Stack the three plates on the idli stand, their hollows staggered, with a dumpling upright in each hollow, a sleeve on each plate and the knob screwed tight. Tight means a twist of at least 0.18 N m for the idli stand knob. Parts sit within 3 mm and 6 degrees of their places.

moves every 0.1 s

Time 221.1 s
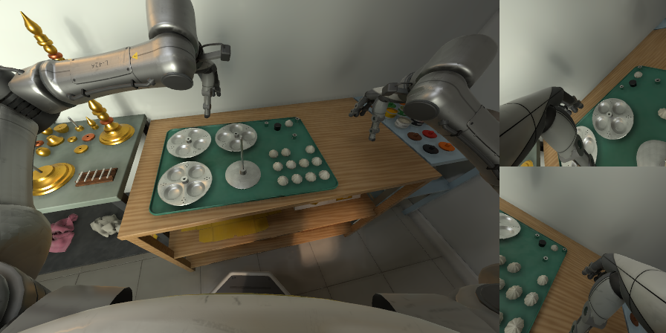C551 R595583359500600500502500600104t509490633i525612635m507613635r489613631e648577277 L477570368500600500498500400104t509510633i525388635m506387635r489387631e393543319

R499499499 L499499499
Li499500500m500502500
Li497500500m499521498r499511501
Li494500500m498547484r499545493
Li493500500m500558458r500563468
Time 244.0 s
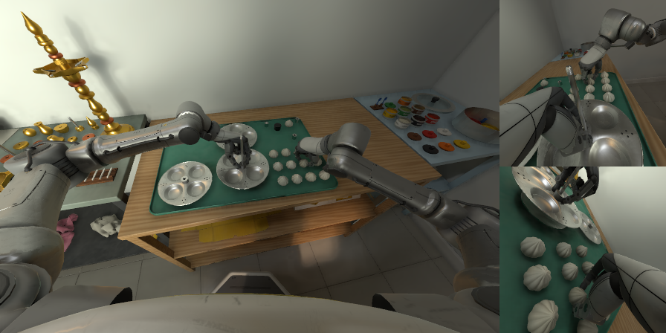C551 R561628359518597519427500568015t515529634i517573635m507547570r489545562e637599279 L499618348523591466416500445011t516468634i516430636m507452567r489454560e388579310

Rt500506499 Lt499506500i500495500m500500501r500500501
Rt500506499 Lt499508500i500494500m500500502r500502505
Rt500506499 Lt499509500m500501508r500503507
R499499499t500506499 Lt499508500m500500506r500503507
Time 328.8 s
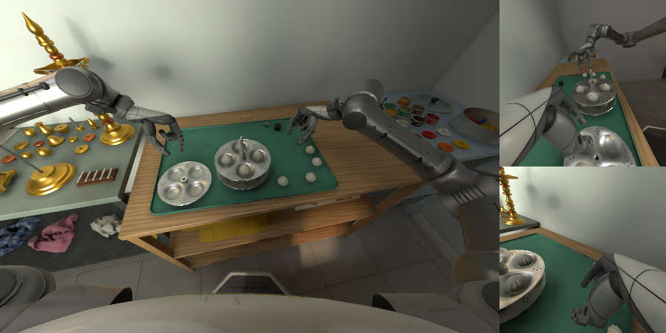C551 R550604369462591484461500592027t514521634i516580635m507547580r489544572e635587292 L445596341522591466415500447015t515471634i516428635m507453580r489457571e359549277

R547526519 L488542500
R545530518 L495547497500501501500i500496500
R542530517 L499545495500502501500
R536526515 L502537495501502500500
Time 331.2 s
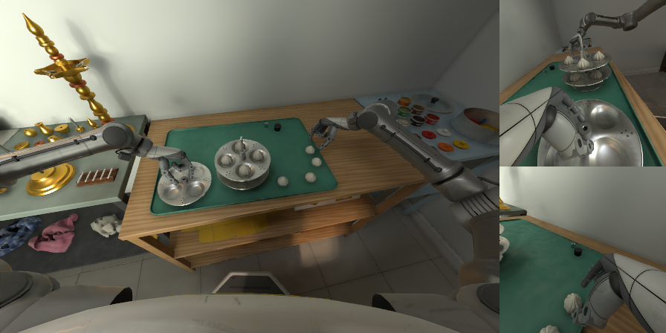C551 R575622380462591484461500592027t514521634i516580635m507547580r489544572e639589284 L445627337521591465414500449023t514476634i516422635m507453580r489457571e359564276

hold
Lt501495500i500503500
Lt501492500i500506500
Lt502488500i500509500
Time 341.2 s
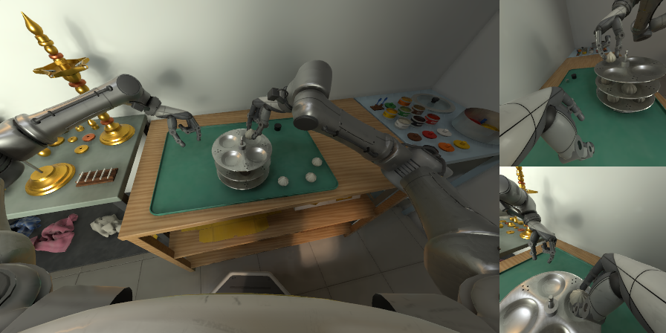C551 R508590359462591484461500592015t515529634i516572635m507548569r489546562e611586314 L450609368523591466418500443028t514480634i516419635m507453580r489457571e372563297

Rt499506498 L502498499
Rt499506498
Rt499506499
R501500499t499506499
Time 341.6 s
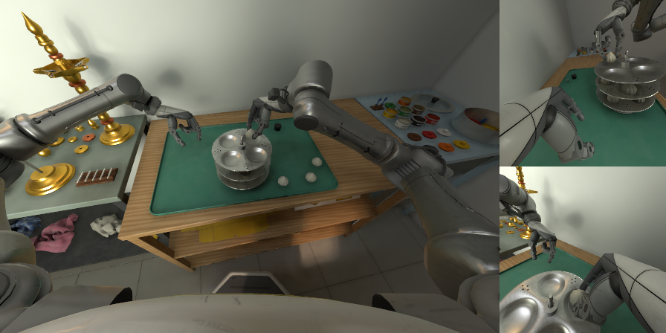C551 R508590359462591484461500592015t515529634i516571635m507548569r489546562e611586313 L450609368523591466418500443028t514480634i516419635m507453580r489457571e372563297

R501503499t499506499
R500507500t499507498i501492498
R500507500500500499500t499507498
R501506499t499505499i501494499
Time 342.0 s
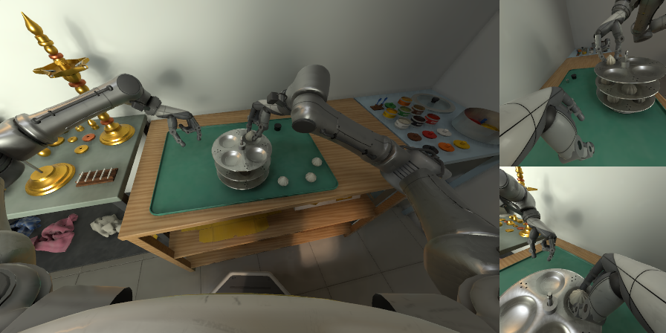C551 R508593359463592484461500592015t515529634i516571635m507548569r489546562e611587313 L450609368523591466418500443028t514480634i516419635m507453580r489457571e372563297

R501503498t500502500i501498500
R501502498t500499500i500501500
hold
Rt500499500i500501500
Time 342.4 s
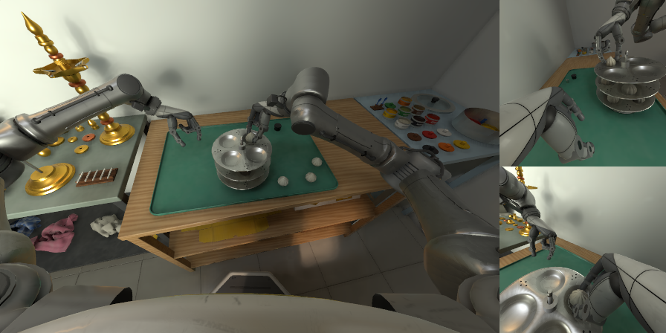C551 R508594359463592484461500592017t515527634i516573636m507548569r489546562e611588313 L450609368523591466418500443028t514480634i516419635m507453580r489457571e372563297

Rt500499500i500501500
Rt500497500i500503500
Ri500504500
R502497500
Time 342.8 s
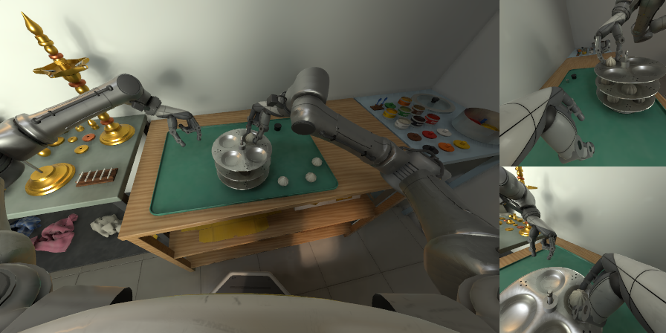C551 R508594359463592484461500592021t514525634i516576636m507548570r489546562e611588313 L450609368523591466418500443028t514480634i516419635m507453580r489457571e372563297

R505491501m500499505r500499504
R514485503t500498500i500502500m500499508r500499506
R527482505500499500500t500496500i500504500m500499508r500499506
R540486506500497500500i500503500m500500505r500499505
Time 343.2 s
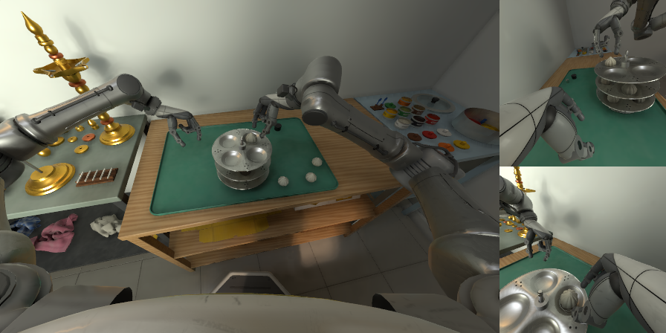C551 R515588361463592484460500592025t514522634i516580636m507547578r490544568e615584312 L450609368523591466418500443028t514480634i516419635m507453580r489457571e372563297

R551496505500496501500m500500503
R557508504500496501500r500499502
R557518503500496500500
R555523502500495500500
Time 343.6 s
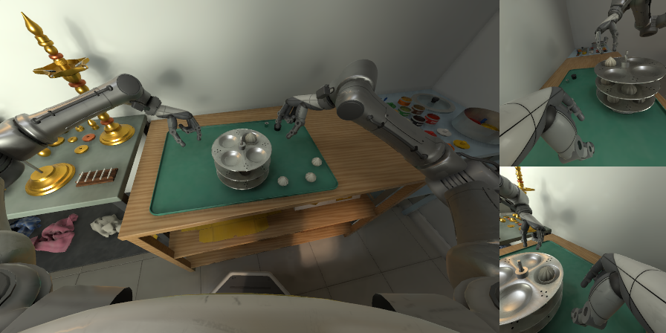C551 R537593362464591482454500589027t514521634i516581636m507547580r490543571e630582300 L450609368523591466418500443028t514480634i516419635m507453580r489457571e371563297

R553527501500495500500
R551531501500496500500
R549534500500496499500
R546535500500495499500
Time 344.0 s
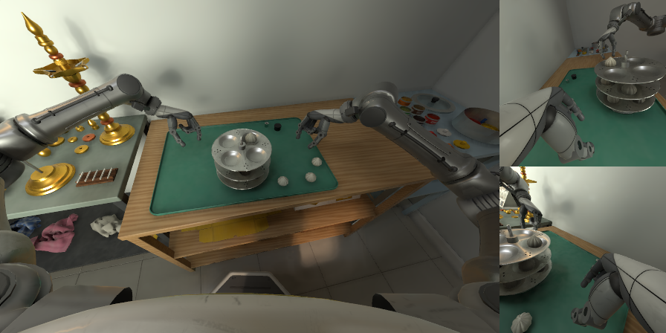C551 R558606363465591480449500586027t514521634i516581636m507547580r490543571e641584286 L450609368523591466418500443028t514480634i516419635m507453580r489457571e371563297

R545536500500495500500
R541534500500496500500
R535528499499497499500
R527520499500498499500
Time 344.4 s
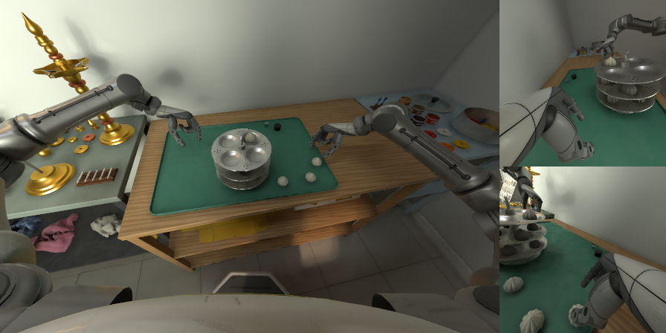C551 R574619363466591477444500583027t514521634i516581636m507547580r490543571e645586277 L450609368523591466418500443028t514480634i516419635m507453580r489457571e371563297

R518513499500498499500
R510507500
hold
R501500499500500500500
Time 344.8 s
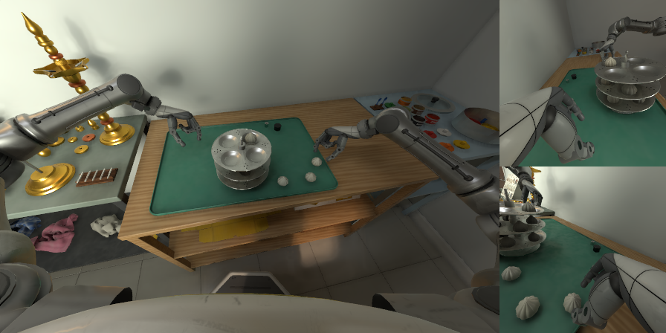C551 R578622363467591477443500582027t514521634i516581636m507547580r490543571e646587275 L450609368523591466418500443028t514480634i516419635m507453580r489457571e371563297

hold
hold
hold
R499499499
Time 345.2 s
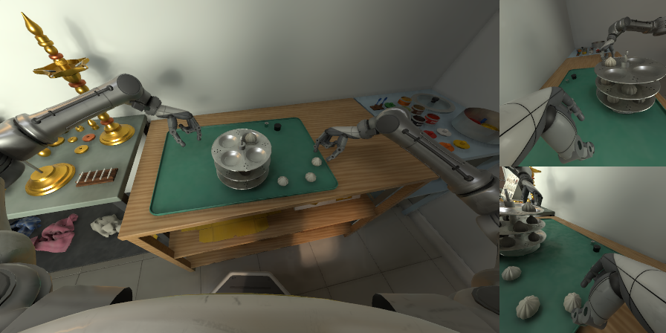C551 R578622363467591477443500582027t514521634i516581636m507547580r490543571e646587275 L450609368523591466418500443028t514480634i516419635m507453580r489457571e371563297

R498499499
hold
hold
hold
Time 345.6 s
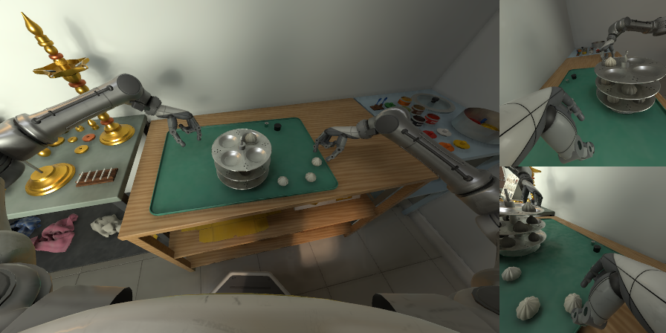C551 R578622363467591477443500582027t514521634i516581636m507547580r490543571e646587275 L450609368523591466418500443028t514480634i516419635m507453580r489457571e371563297

R498503498
R496507497
R494511496
R494513496
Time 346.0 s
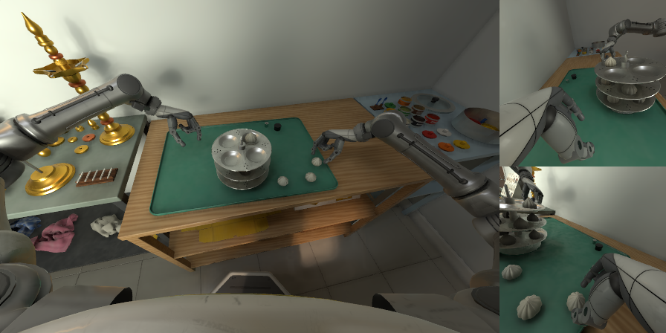C551 R576626362467591477443500582027t514521634i516581636m507547580r490543571e645588275 L450609368523591466418500443028t514480634i516419635m507453580r489457571e371563297

R496511496
R497507497t500501500i500497500
R498503498t501505501i500494500
R499501498t501508501
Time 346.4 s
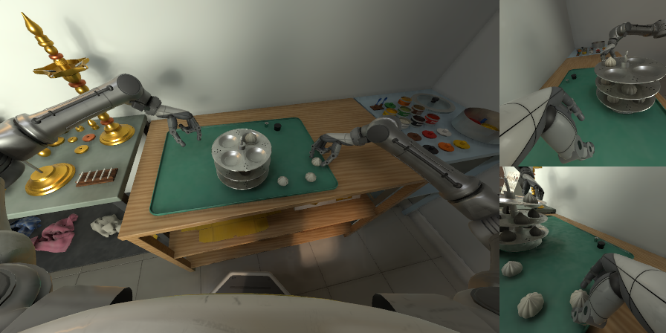C551 R575628362467591477443500582022t514524634i516577636m507547580r490543571e645590274 L450609368523591466418500443028t514480634i516419635m507453580r489457571e371563297

Rt501505500i500494500
R500500499t501505500i500494500
Rt500504499i500495499
Rt501508498i501492498m500500497r500500497
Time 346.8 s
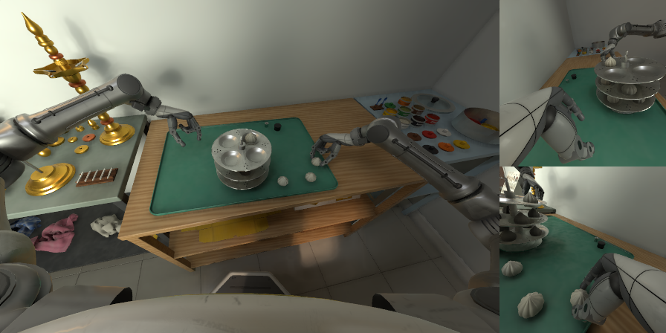C551 R575629362467591477443500582018t515526635i516574636m507547580r490543571e645590274 L450609368523591466418500443028t514480634i516419635m507453580r489457571e371563297

Rt501508498
Rt501510498i501491498m500500496r500500497
R499498499t501509498m500500497r500500497
R497493497t501509498m500500497r500500497
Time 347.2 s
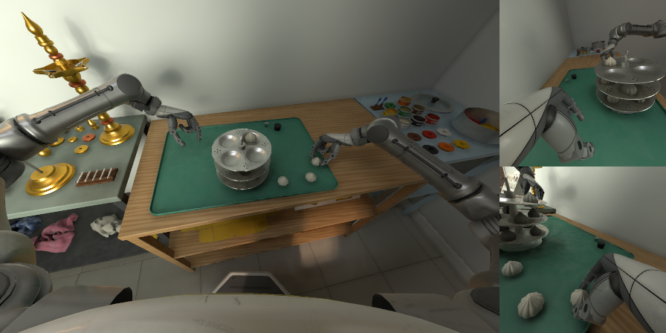C551 R575628362467591477443500582016t515528634i517573636m507547575r490543567e645590274 L450609368523591466418500443028t514480634i516419635m507453580r489457571e371563297

R493486496500499500500t501509498m500500497r500500497
R485474494500495500500t500508498m500500497r500501497
R476465492500492500500t500508499m500500497
R466459493500489500500t500507499m500501497
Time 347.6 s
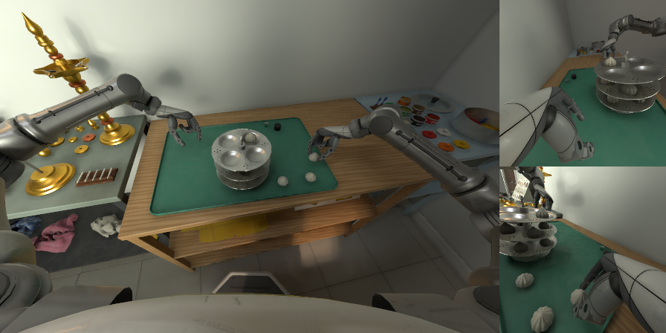C551 R567618359469591474437500577015t515529634i517573635m507547571r490544563e644587277 L450609368523591466418500443028t514480634i516419635m507453580r489457571e371563297

R460458494500487500500t500507499r500501499
R456460496500486500500t500507498
R454463497500486500500t500507498r499501499
R452464499500486501500t500507498
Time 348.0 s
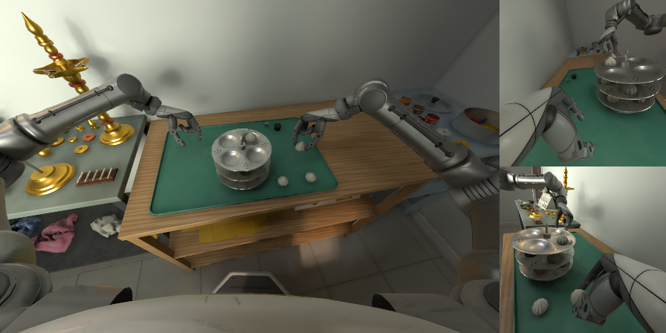C551 R549602358475592469423500563015t515529634i517572635m507548570r489545562e637582291 L450609368523591466418500443028t514480634i516419635m507453580r489457571e372563297

R450466500500486501500t500507499
R450467501500486500500t500507499
R450468501500487500500t500507499
R449469502500487501500t500507498
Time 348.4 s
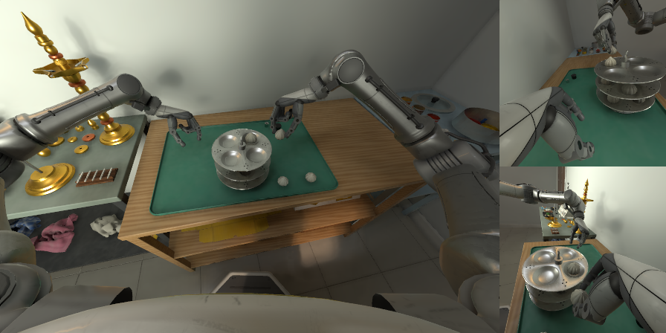C551 R529589358481591464412500547015t515529634i517572635m507548570r489545562e623577308 L450609368523591466418500443028t514480634i516419635m507453580r489457571e372563297

R448472501500487501500t500507498
R446479500500487500500t500507498
R444488497500487500500t499507499
R444501495500487501500t499507499
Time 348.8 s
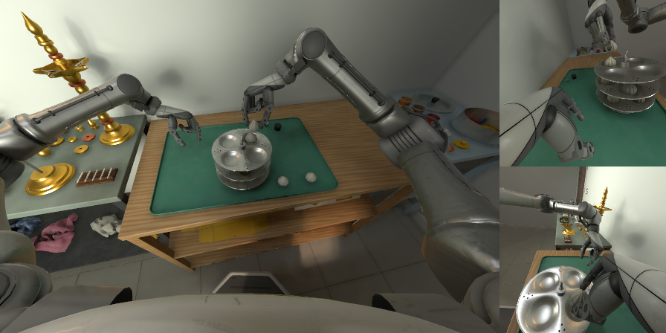C551 R507582358489591460404501529015t515529634i517572635m507548570r489545562e604571322 L450609368523591466418500443028t514480634i516419635m507453580r489457571e372563297

R448512493501487501500t499507499
R457517493501489501500t499507498
R467517493501491500500t499507498
R479513494501494500500t499507498
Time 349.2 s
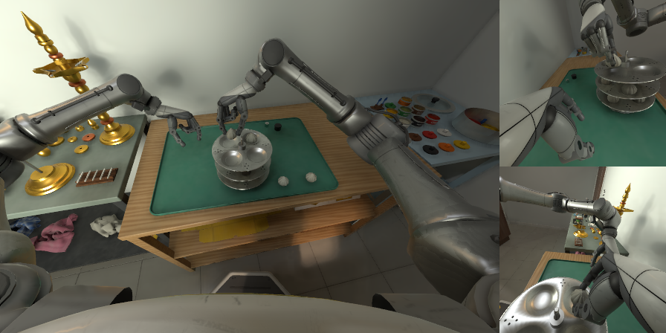C551 R490589356495591459401501514015t515529634i517572635m507548570r489545562e587573328 L450609368523591466418500443028t514480634i516419635m507453580r489457571e372563297

R488508496501497501500t499506499
R495503497500499501500t499506499
Rt499506499
R501499499t499507498
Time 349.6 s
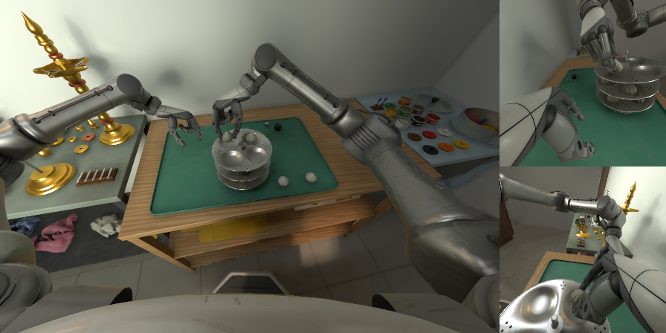C551 R487590355495591459401500512015t515529634i517572635m507548570r489545562e583574328 L450609368523591466418500443028t514480634i516419635m507453580r489457571e372563297

Rt499507498
Rt499507498
Rt499507499
R502499499t499507499
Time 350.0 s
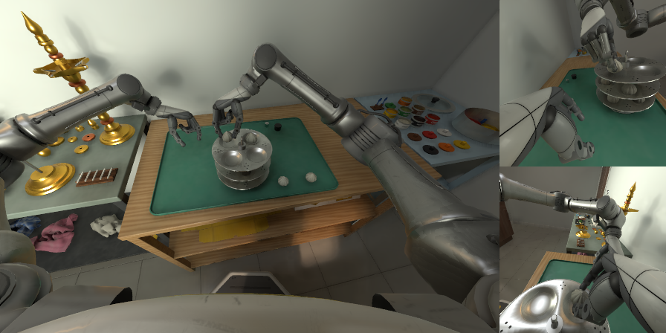C551 R488590355495591459401500512015t515529634i517572635m507548570r489545562e584574328 L450609368523591466418500443028t514480634i516419635m507453580r489457571e372563297

R503499499t499507499
Rt499507498
Rt499507498
Rt499507498
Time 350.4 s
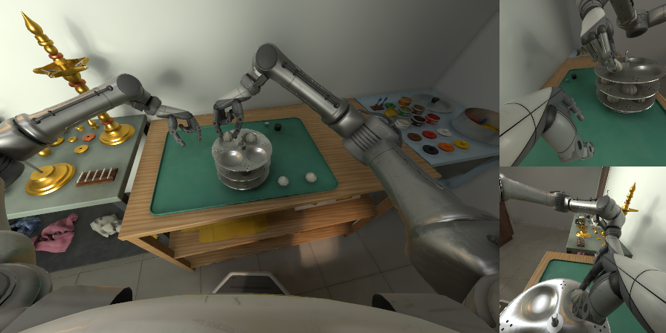C551 R488590355495591459401500512015t515529634i517572635m507548570r489545562e584574328 L450609368523591466418500443028t514480634i516419635m507453580r489457571e372563297

Rt498507499
R501501499t498507499
R501504498t498507499
R501507498t498507498
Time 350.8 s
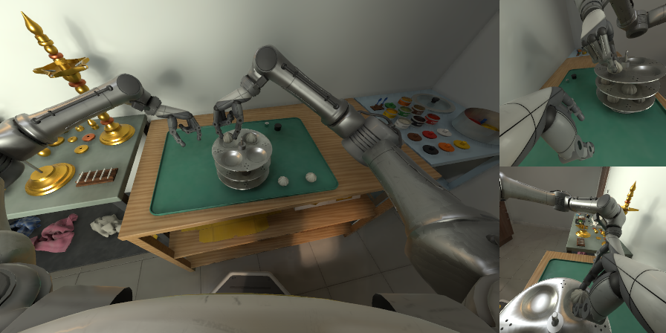C551 R488592355495591459401500512015t515529634i517572635m507548570r489545562e584575328 L450609368523591466418500443028t514480634i516419635m507453580r489457571e372563297

R501507499t498507498
R501505499t499503499i500496499
R501502499t500500501i500499500
R501501498t500499500i500501500
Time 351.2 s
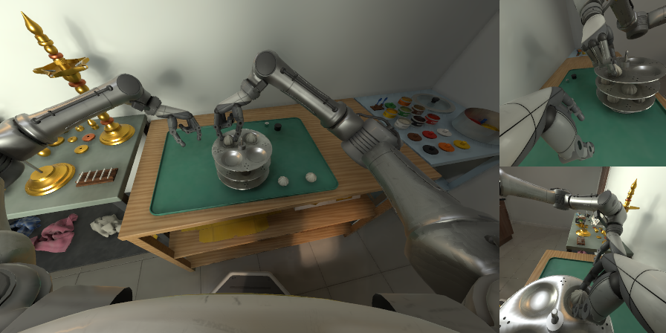C551 R488594355495591459401500512017t515527635i516572635m507548570r489545562e584576327 L450609368523591466418500443028t514480634i516419635m507453580r489457571e372563297

hold
Rt500500499i500501500
Rt500499500i500501500
Rt499496500i500504500
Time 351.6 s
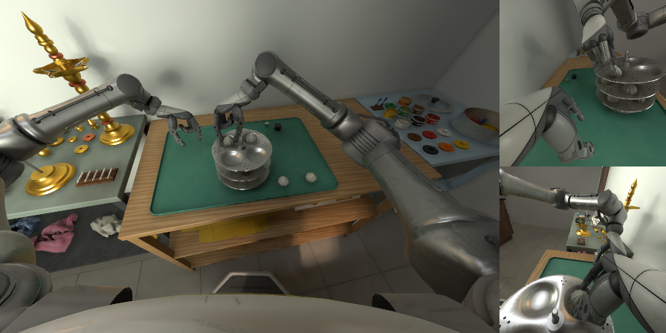C551 R488594355495591459401500512019t515526634i516574636m507548570r489545562e584576327 L450609368523591466418500443028t514480634i516419635m507453580r489457571e372563297

R501498499t499497500 L502499499t501498500i500501500
R501494502i500502500m500500502r500499501 L506498503t501494500i500504500
R502489504m500499506r500499505 L512498508500499500500i500505500
R510482506501500500500t500497500i500504500m500500506r500499506 L522498516500495500500
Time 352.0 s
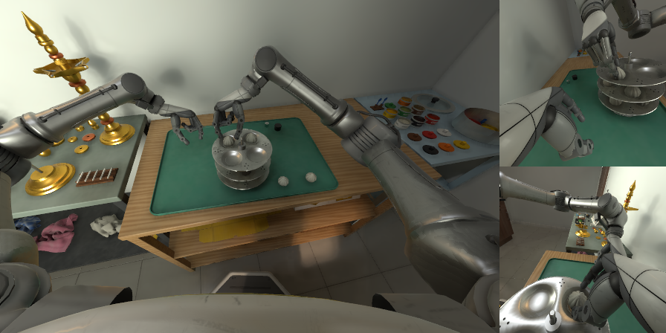C551 R488591356495591459401500512022t514524634i516577635m507547574r489544565e584575328 L453609370524591466418500442021t514475634i517423635m507453580r489457571e374564299

R520477507502499500500m499500506r501499506 L533498524499492500500t500497500i500504500r500500499
R535478504502498500500i500503500m499500505r501499504 L542497530499489499500t500501500i500501500r500499500
R547484499503497500500r500500503 L546498533499487499500t500499500i500502500r500499500e531504529
R554493494503496500500r500500502 L548497534500486499500t500501500i499500500r500500501e533502529
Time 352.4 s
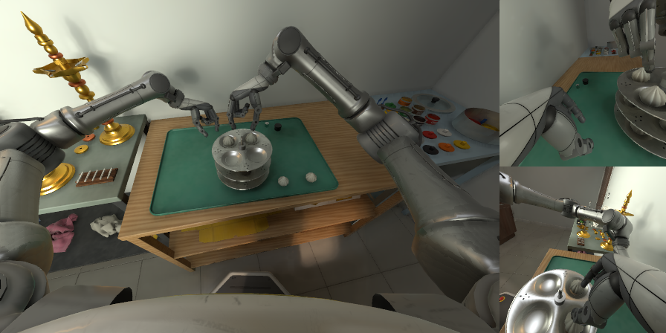C551 R503584358496593463400500509027t514521634i516581636m506547579r489544570e592571327 L470608383530590468428499430019t515474634i517425635m507453580r489456571e384566309

R555499491503496500500 L548495534500486499500e535503527
R554507489503496499500m500500501 L547497534500486498500e538504527
R552512489503496499500 L547499534500486498500
R550519488503496499500 L547504534500485498500
